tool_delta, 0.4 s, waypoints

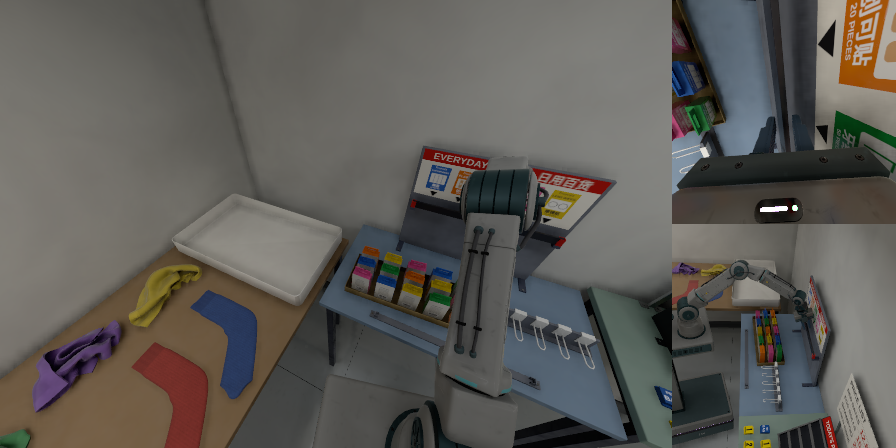R 516 553 627, 14 94 30, 40 -33 85, 23. Base. Camera 817, 0 68 74, 100 0 0

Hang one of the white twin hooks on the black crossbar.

R498498482500500499500 B500500500
